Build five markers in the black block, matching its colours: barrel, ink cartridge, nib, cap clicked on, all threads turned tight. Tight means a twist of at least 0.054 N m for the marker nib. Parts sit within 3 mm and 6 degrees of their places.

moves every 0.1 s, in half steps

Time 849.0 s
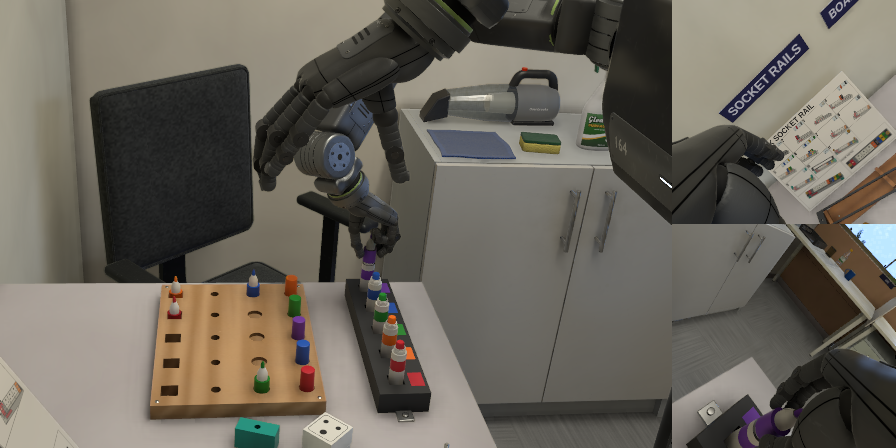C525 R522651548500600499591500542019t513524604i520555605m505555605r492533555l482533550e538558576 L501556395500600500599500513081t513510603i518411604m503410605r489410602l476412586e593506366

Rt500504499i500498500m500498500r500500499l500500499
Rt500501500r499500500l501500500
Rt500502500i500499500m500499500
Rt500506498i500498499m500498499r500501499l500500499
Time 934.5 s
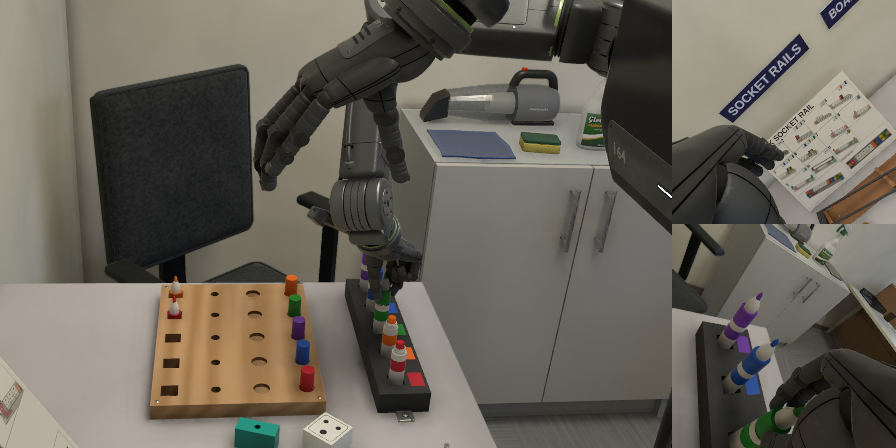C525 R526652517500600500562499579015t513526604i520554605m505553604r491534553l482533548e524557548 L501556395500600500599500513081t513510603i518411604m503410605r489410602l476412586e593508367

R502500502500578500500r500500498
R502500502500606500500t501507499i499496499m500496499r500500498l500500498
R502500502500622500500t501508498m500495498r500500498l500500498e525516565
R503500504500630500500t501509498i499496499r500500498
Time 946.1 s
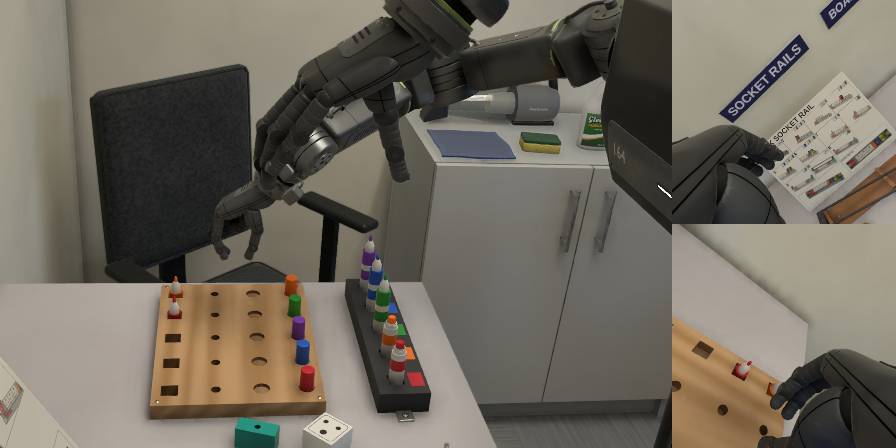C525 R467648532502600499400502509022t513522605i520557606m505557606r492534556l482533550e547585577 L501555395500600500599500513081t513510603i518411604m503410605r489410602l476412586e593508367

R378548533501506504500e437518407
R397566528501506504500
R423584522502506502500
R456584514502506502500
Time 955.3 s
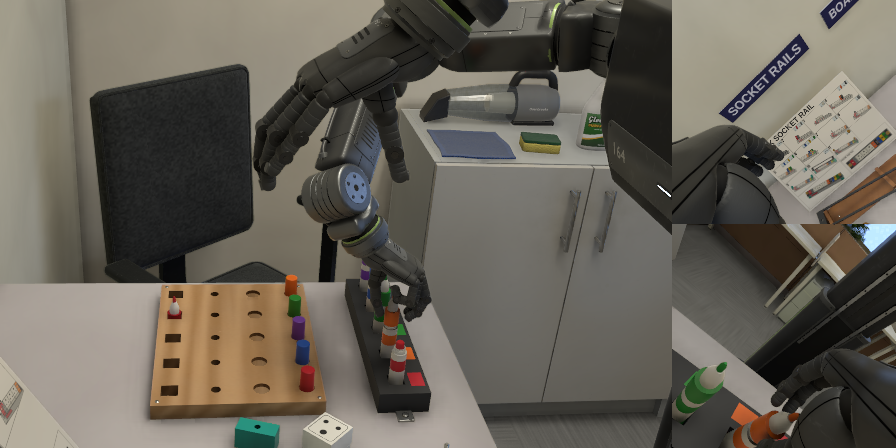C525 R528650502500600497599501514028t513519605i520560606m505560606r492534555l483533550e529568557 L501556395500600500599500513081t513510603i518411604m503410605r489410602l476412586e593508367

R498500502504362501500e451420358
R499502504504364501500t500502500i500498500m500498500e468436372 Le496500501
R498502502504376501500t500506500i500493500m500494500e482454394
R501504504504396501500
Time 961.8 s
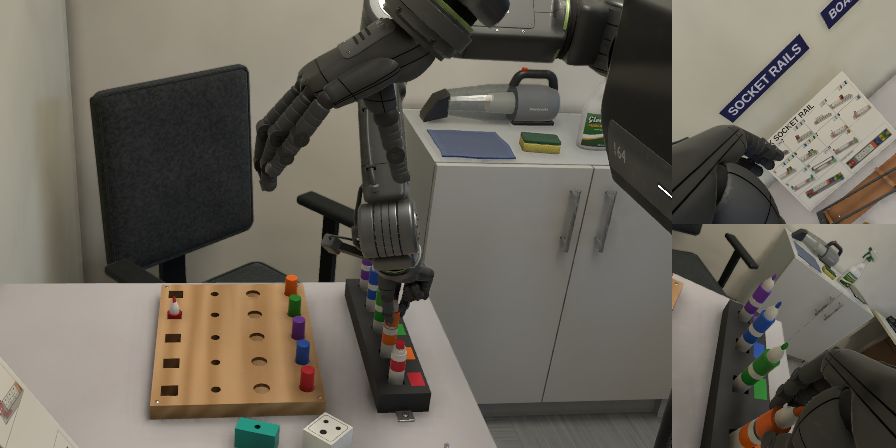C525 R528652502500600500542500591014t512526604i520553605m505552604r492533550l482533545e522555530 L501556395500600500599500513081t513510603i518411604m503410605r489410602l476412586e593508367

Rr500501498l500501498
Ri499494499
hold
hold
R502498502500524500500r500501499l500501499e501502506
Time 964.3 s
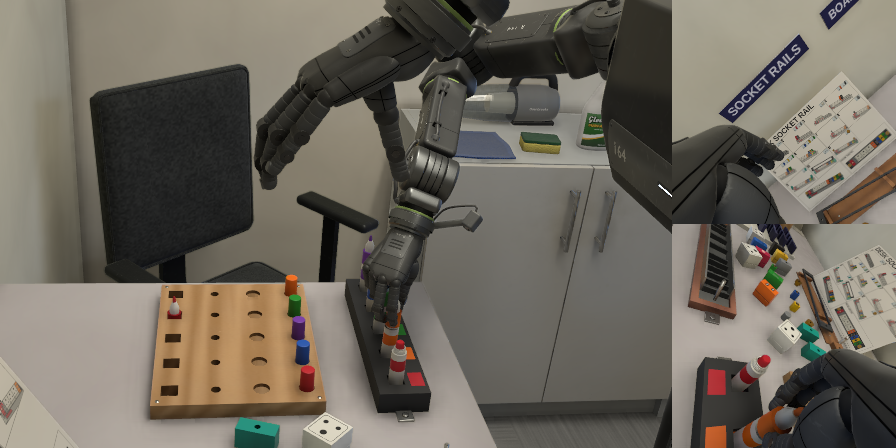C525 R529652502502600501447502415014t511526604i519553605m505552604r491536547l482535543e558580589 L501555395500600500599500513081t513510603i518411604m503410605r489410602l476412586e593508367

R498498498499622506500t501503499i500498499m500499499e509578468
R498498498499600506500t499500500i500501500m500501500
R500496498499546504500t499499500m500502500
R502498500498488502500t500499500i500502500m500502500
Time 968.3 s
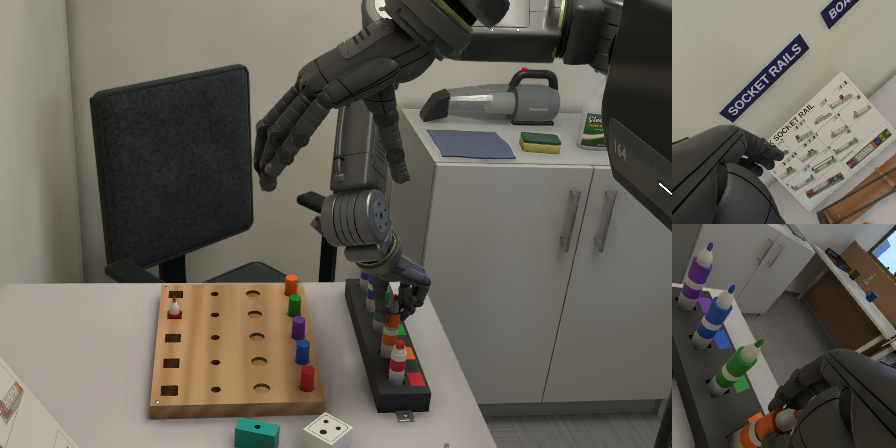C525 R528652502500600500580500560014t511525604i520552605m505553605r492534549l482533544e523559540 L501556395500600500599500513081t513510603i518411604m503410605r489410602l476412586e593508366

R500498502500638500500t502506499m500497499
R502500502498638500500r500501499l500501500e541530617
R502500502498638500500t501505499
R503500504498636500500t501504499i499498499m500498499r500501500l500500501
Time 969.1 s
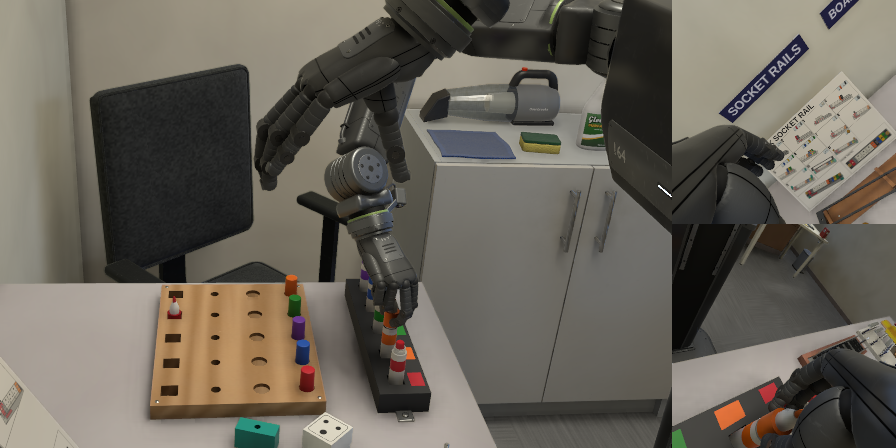C525 R528652503500600502548501412015t512525604i520552605m505553605r492535550l482534545e538564575 L501555395500600500599500513081t513510603i518411604m503410605r489410602l476412586e593508366

R502498500498614500500t502511497i499494498m500495498r500501499l500501499e548504553
R505498495496600501500t502511497m500494498r500501498e551524548
R507498493496594501500i499494498l500500498e570562551
R505498495496602503500r499501498l500500499e583588548
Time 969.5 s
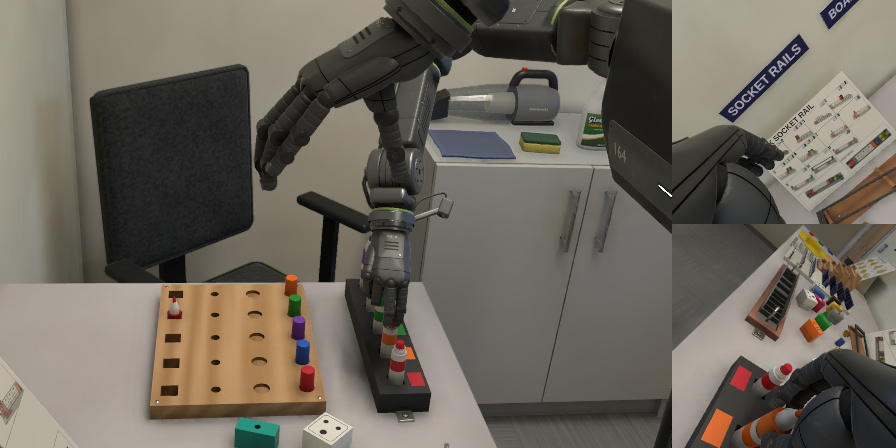C525 R528652502501600501487501401014t512526604i520552605m505552605r492536549l482535544e547568584 L501556395500600500599500513081t513510603i518411604m503410605r489410602l476412586e593508367

R502498502498614502500
R498498502499628504500
R498496500499634504500t502509498i499495499m500496499
R498496498499622504500t501503499i500498499m500498499
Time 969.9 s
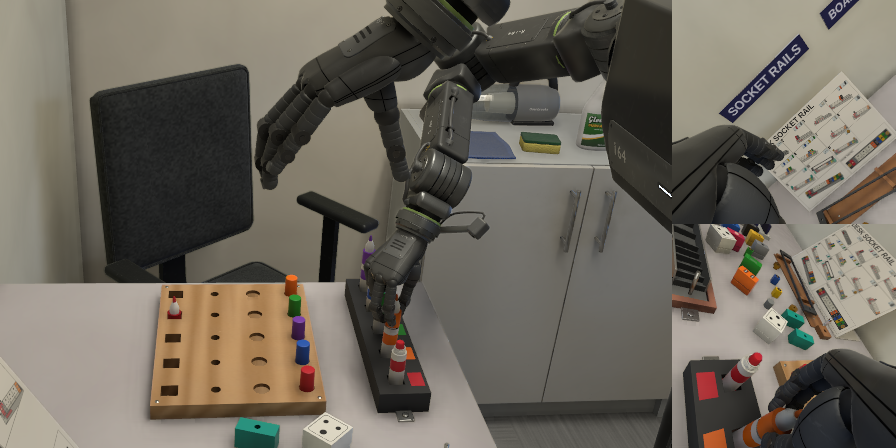C525 R528652502502600501426502433014t512525604i520552605m505552605r491536547l482535543e558583588 L501555395500600500599500513081t513510603i518411604m503410605r489410602l476412586e593508367

R498496498499596504500t500499500i500501500m500501500
R500496498499540504500t500499500i500501500m500501500
R502498500500484502500t500499500i500502500m500502500e497486505
R504500499502428502500t500498500i500502500m500502500
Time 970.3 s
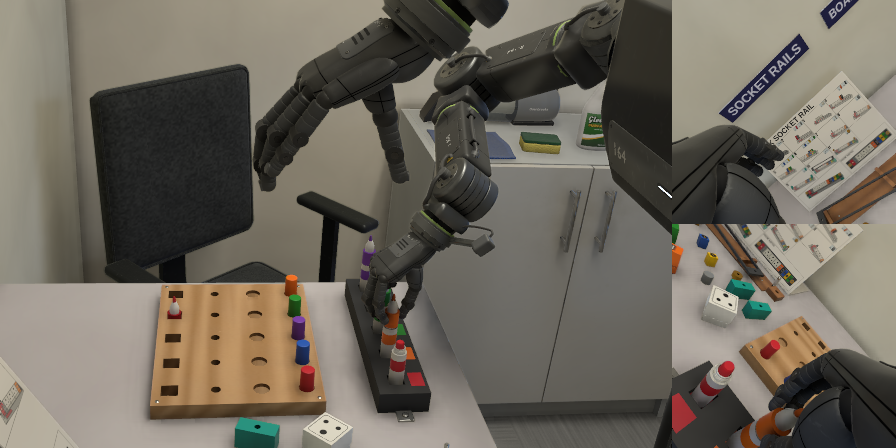C525 R528652502500600500408500461017t512524604i520553605m505554605r491536547l482535543e559590585 L501556395500600500599500513081t513510603i518411604m503410605r489410602l476412586e593508367

R504500501502392500500t500496500i500504500m500504500
R504500501500376500500i500504500m500504500r500500501
R502498502498372498500i500504500m500504500r501498503l500499503
R500496500496380501500t501499500r501497504e431410479
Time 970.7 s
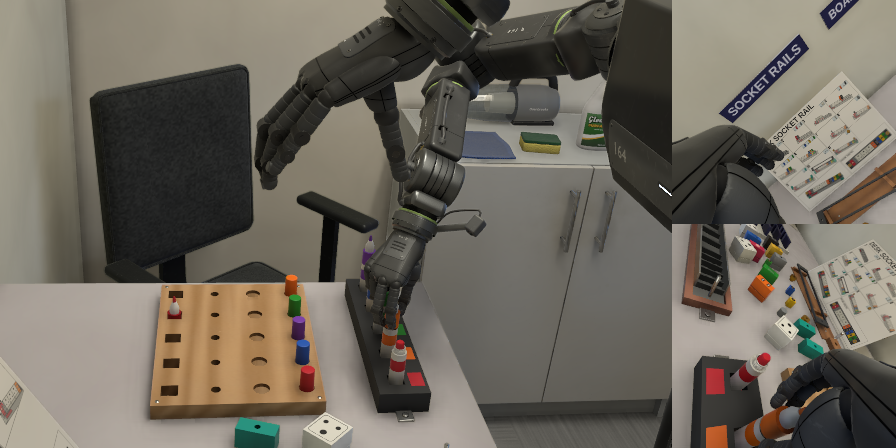C525 R529653502501600502443502418025t512520604i520557605m505558605r491536548l482535543e556578588 L501555395500600500599500513081t513510603i518411604m503410605r489410602l476412586e593508367

R496494501496392501500r500498505l501498503
R492494501498400502500r500500503l501498503e436450458
R494496501500392500500r500501503e455492461
R500496498500378498500r500500502
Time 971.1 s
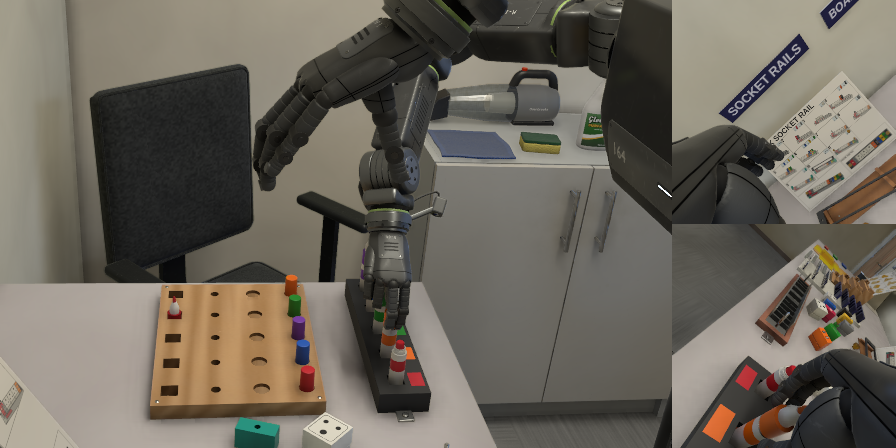C525 R528653503499600501504501400027t513520604i520559605m506559605r492534553l482532548e546568583 L500556395500600500599500513081t513510603i518411604m503410605r489410602l476412586e593508367

R504494497498366498500l500500501
R503494495496362499500r500500501
R504496497498362498500r500500501e433508408
R504498497500364498500l500501501e432494400
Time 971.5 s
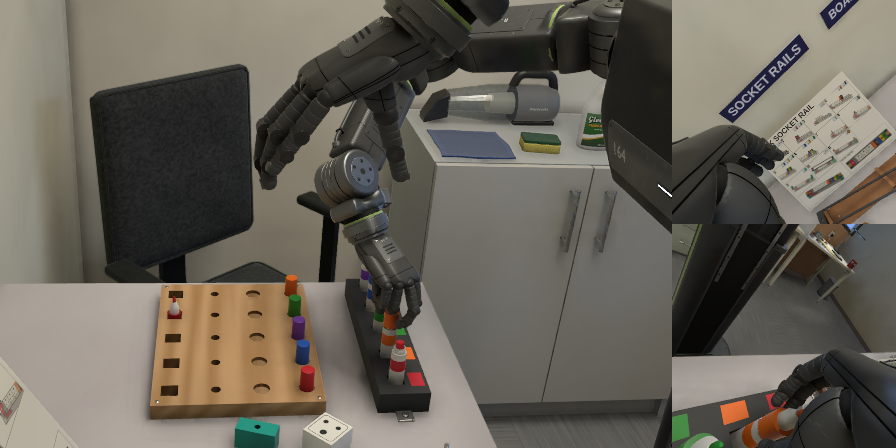C525 R528652502499600499579500439027t513520604i520559605m506559605r492534555l482532549e537572572 L501555395500600500599500513081t513510603i518411604m503410605r489410602l476412586e593508367

R502498498502364500500e427472383
R502498500502362500500e432450376
R500498502502362502500e438436367
R500498502502362502500e453434368
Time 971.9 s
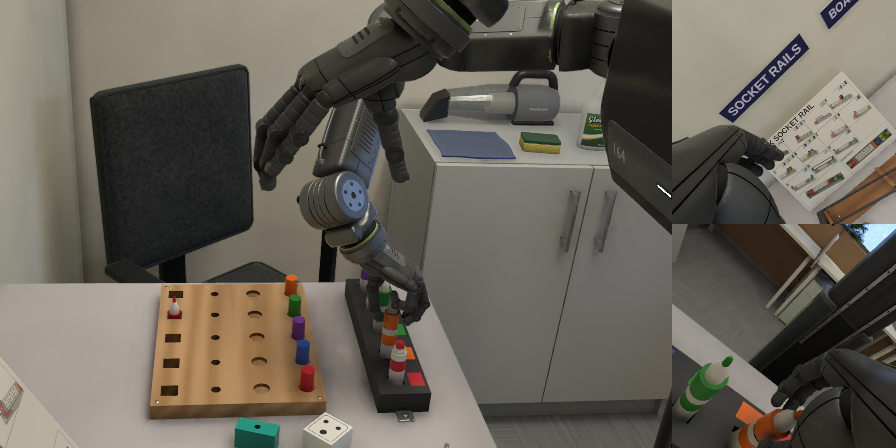C525 R528652502500600499600500504027t513520604i520559605m506559605r492534555l482533550e526566552 L501555395500600500599500513081t513510603i518411604m503410605r489410602l476412586e593508367

R499498504502364502500e467442378
R501498504502364502500t500501500i500498500m500498500e479450388
R501500504502380502500t500504500i500495500m500495500
R501498504502402502500e493474436
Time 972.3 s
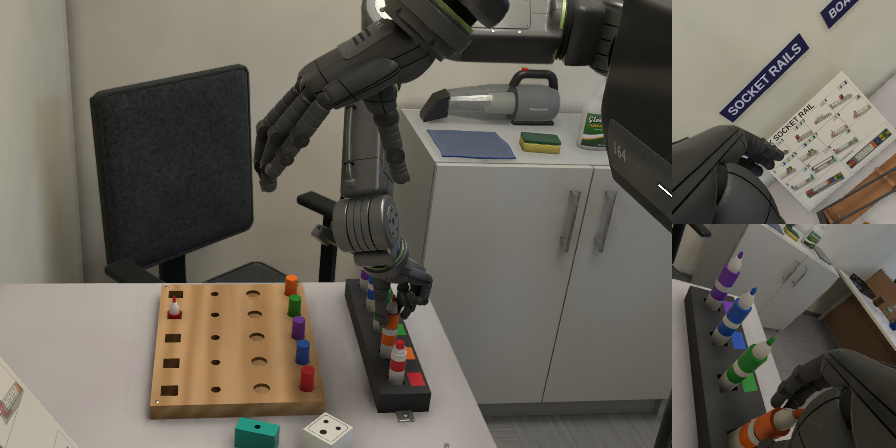C525 R528652502501600499560500580024t513521604i520557605m505558605r492534555l482533550e522557534 L501556395500600500599500513081t513510603i518411604m503410605r489410602l476412586e593508366

R500498502502438502500t500504500i500496500m500495500
Rt500499500i500499500m500499500
Rt500504499i500498499m500498499r500500499
Rt501509498i499495499m500496498r500500497l500500498
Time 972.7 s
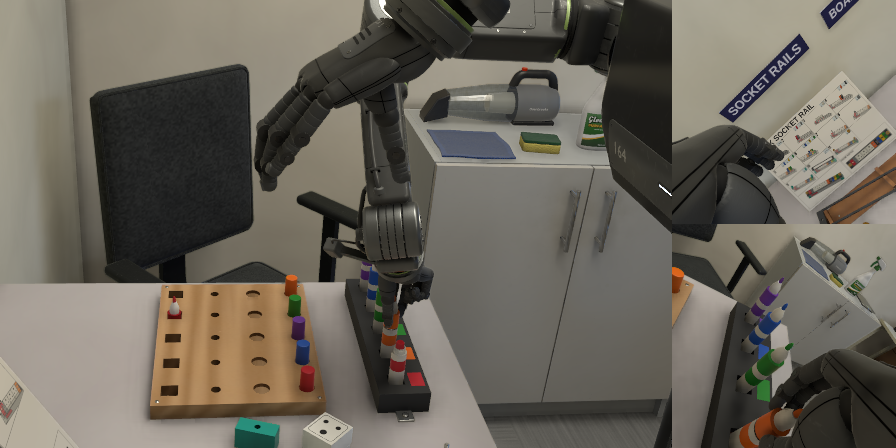C525 R528652502500600500536500593018t513523604i520554605m505554605r492534555l482533550e522555529 L501556395500600500599500513081t513510603i518411604m503410605r489410602l476412586e593508366

Rt501512497i499494499m500494498l501500498
Ri499495499
Ri499494498r500500498l501500498
R502500502500512500500r500500498
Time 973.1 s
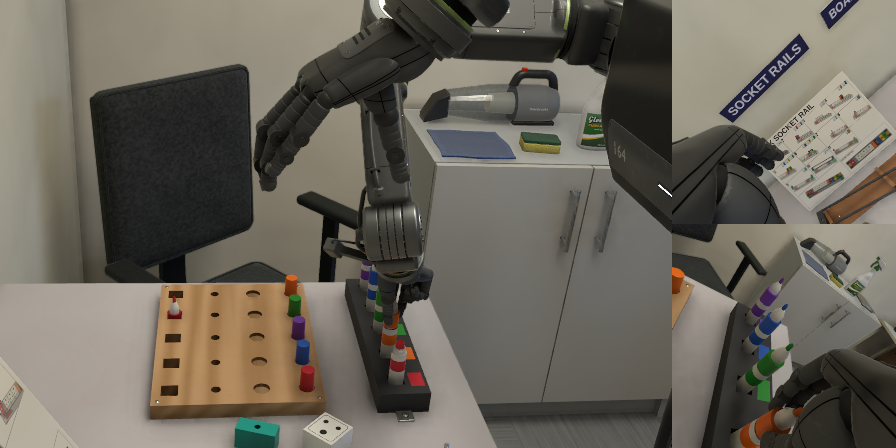C525 R528652502500600500537500593014t513526604i520553605m506552605r492534553l483533548e522555529 L501556395500600500599500513081t513510603i518411604m503410605r489410602l476412586e593508366

R502500502500534500500m499495498r500500498l500500498
R501500504498564500500r500500498l500500498
R503500504498596500500e503514550
R501500504498620500500r500500498l500500498 Le496502503
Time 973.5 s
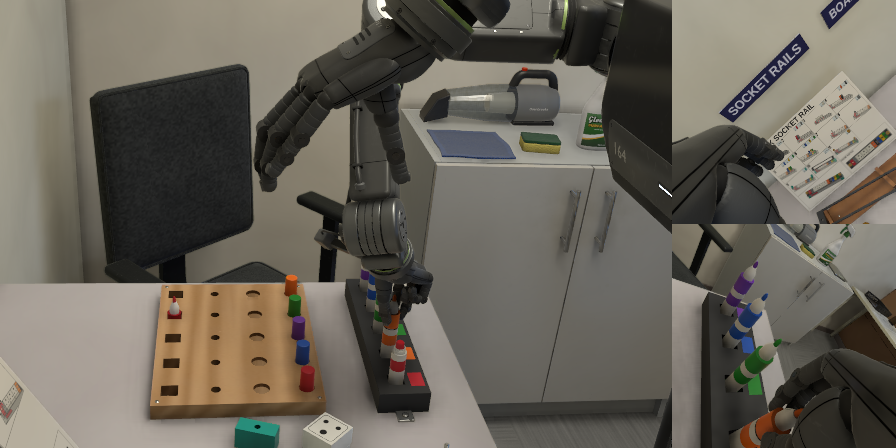C525 R528652502500600500564500577014t512526604i520552605m505552605r492534550l482533545e522557534 L501556395500600500599500513081t513510603i518411604m503410605r489410602l476412586e593508366

R500498502500632500500
R500498502500634500500
R502500502500634500500m500496499r499501499l500501499e529530607
R502500502498636500500e544544622
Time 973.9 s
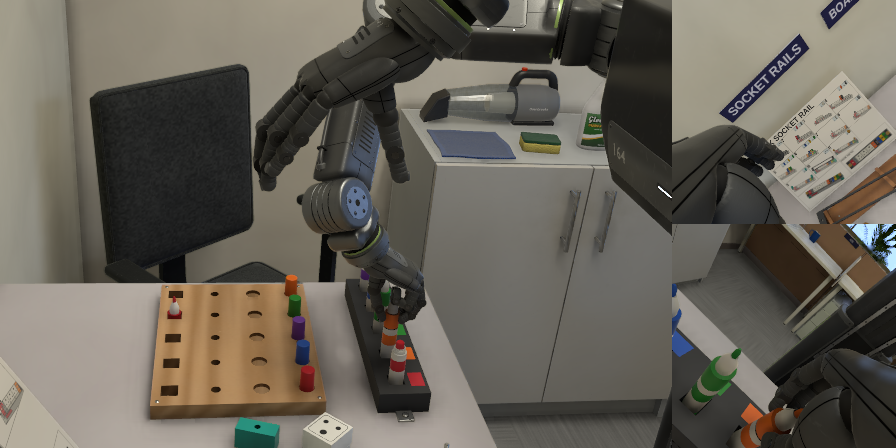C525 R528652502500600500598500520014t512526604i520552605m505552604r492534549l482533544e524560548 L501556395500600500599500513081t513510603i518411604m503410605r489410602l476412586e593508367

R503500504498636500500
R503500504498636500500
R503500504498636500500r500501499l500501499
R502500502498636500500e563506595
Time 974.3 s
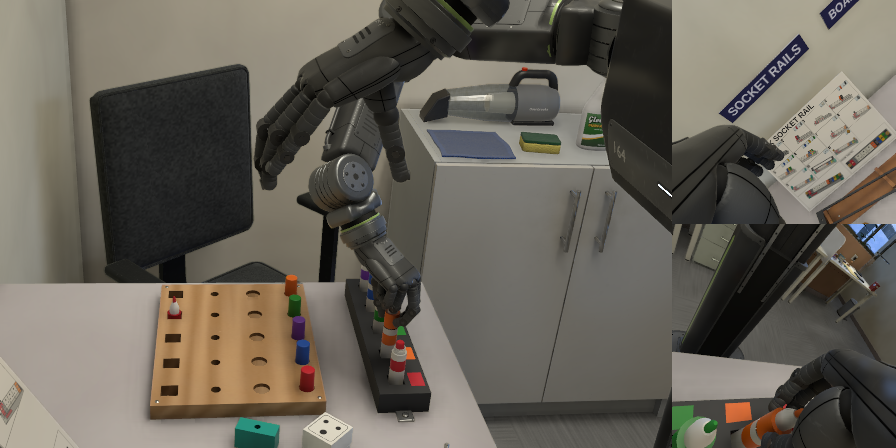C525 R528652502499600501577501436014t512526604i520552605m505552605r491535548l482534543e533564568 L501555395500600500599500513081t513510603i518411604m503410605r489410602l476412586e593508367

R502500502498636500500e568512588
R502500502498630500500e566514576
R504498499498618500500e561524560
R506498497496606501500e568546555
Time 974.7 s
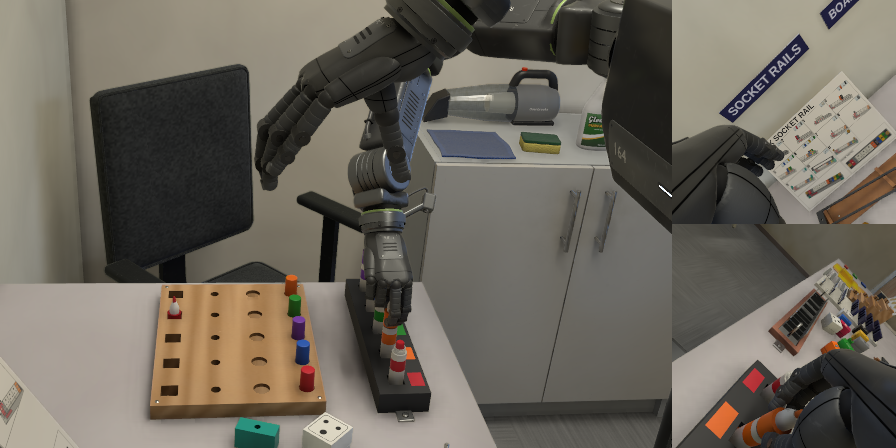C525 R528652503500600502511502401014t512526604i520552605m505552605r491535547l482535543e544565581 L501555395500600500599500513081t513510603i518411604m503410605r489410602l476412586e593508367

R505500495496604501500e582578551
R504500497498614502500
R500500500499626504500
R496498503499634506500
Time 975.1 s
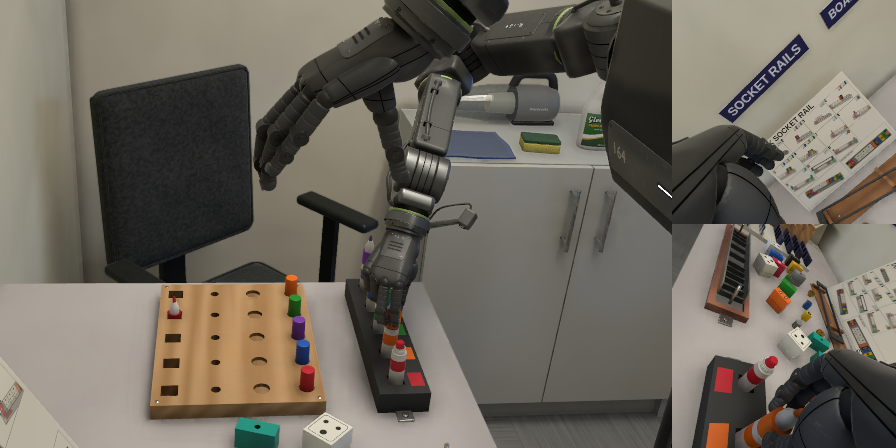C525 R529653502502600502457503410014t512526604i520552605m505552605r491535547l482535543e557579588 L501556395500600500599500513081t513510603i518411604m503410605r489410602l476412586e593508367

R496496501497628507500t501505499i500498499m500498499
R496496499497608505500t501500500i500499500m500499500e506570466
Rt500499500i500501500m500501500
R500498498499506504500t500498500i500502500m500502500
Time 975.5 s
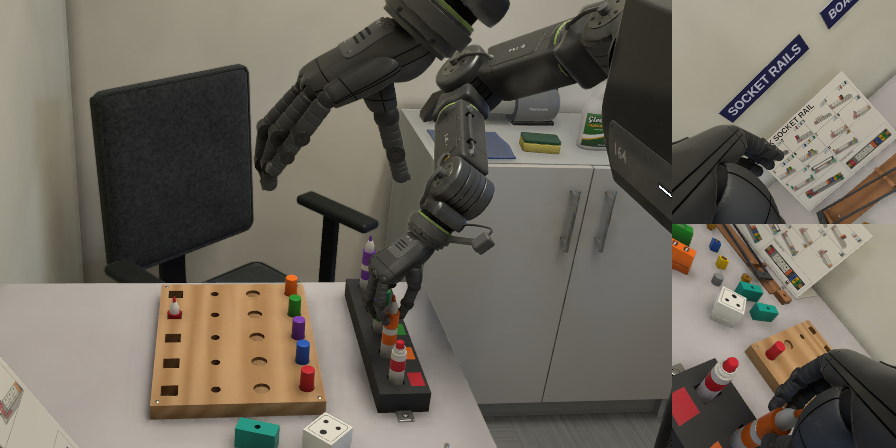C525 R528652502501600500409501458015t512525604i520553605m505553605r491535547l482535543e560590585 L501555395500600500599500513081t513510603i518411604m503410605r489410602l476412586e593508367

R502498500500448502500t500498500i500502500m500503500
R504500501502402502500t500497500i500503500m500503500
R504498501500380500500t500497500i500503500m500503500
R502498502498374500500i500503500m500503500r500500501l500500501e459416507
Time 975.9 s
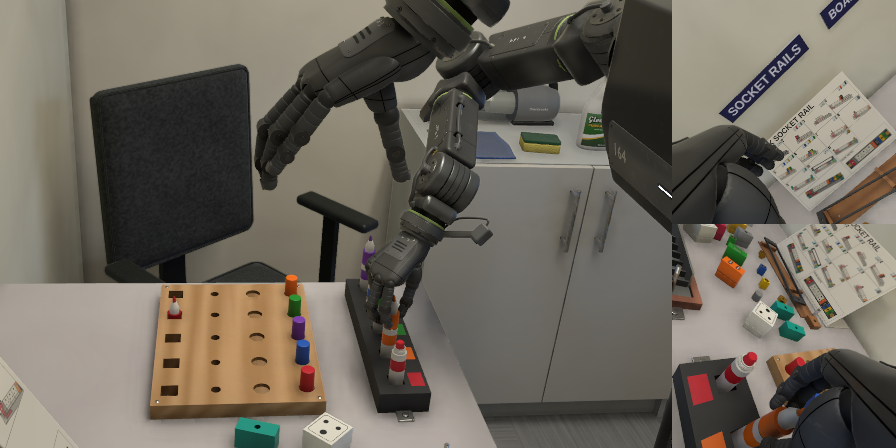C525 R528653502501600501426501433021t512522604i520555605m505556605r491535547l482535543e559583588 L501555395500600500599500513081t513510603i518411604m503410605r489410602l476412586e593508367

R500496500496378501500t501498500i500503500m500503500r500499503l500499503
R496494501496388501500l501498505
R494494501498396502500r500499506l500499503
R494496501500392502500
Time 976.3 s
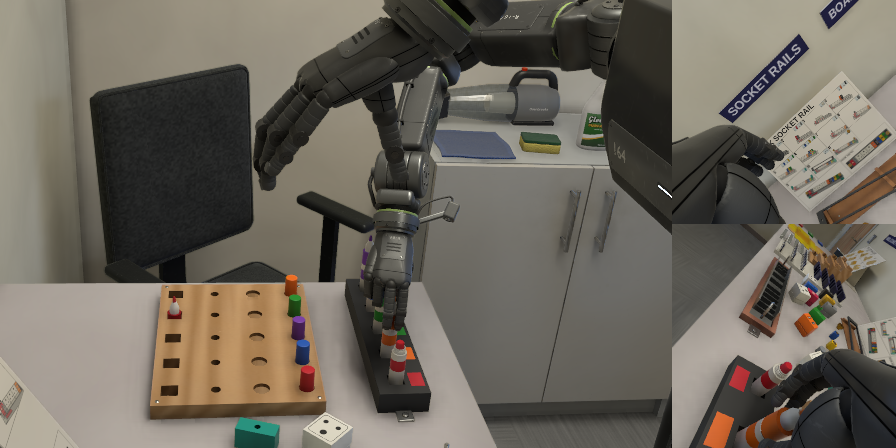C525 R529653503501600501486501401026t512520604i520559605m505559605r492534550l482533546e549570585 L501556395500600500599500513081t513510603i518411604m503410605r489410602l476412586e593508367

R500496498498380500500l500500501e446498448
R501494496498368498500r500500502
R503494495497364496500l501500501
R503496495498362498500r500500501l500500501e436514412
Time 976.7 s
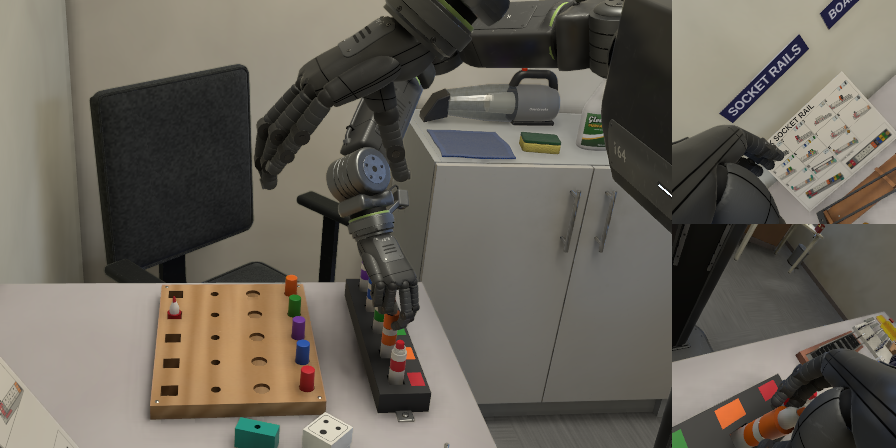C525 R528653503499600500562501421027t512520604i520559605m505559605r492534555l482533548e540571575 L501555395500600500599500513081t513510603i518411604m503410605r489410602l476412586e593508367

R504498497500362498500r500500501l500500501e432500398
R502498498500360500500l500500501e430478386
R502496500502360500500l500500501e432460376
R500496500502362502500e439444369
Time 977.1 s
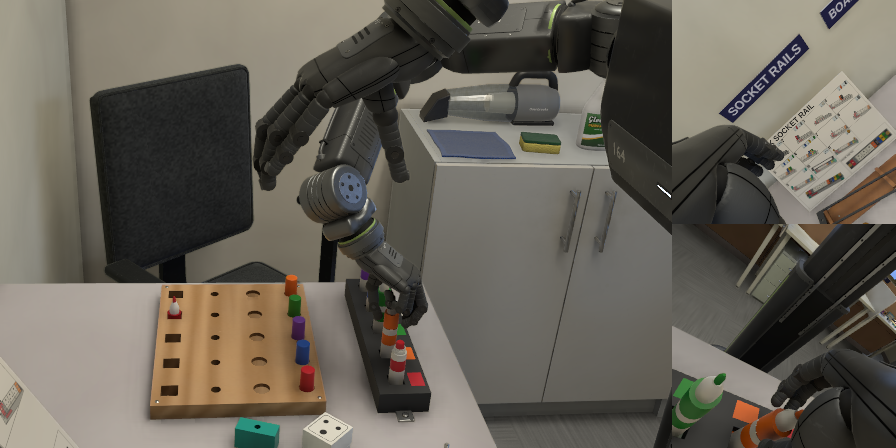C525 R528653502500600499600500491027t512520604i520559605m505559605r492534556l482533549e529569558 L501555395500600500599500513081t513510603i518411604m503410605r489410602l476412586e593508367

R500498502502362502500l501500501e451436368
R501498504502362502500e464444374
R500498502502360502500e477442378
R500498502504372501500t500504500i500496500m500495500e484454397
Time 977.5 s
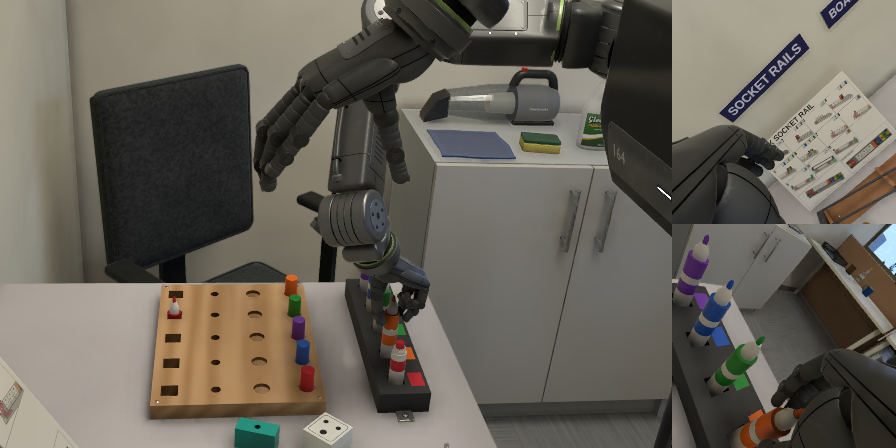C525 R528653502500600499582501557027t512520604i520559605m505559605r492534556l482533550e522559538 L501556395500600500599500513081t513510603i518411604m503410605r489410602l476412586e593508367

R500496502502392502500
R501498504502424502500
R501498504502458500500t500503500i500497500m500497500
R500500502500482500500t500501500i499500500m500499500
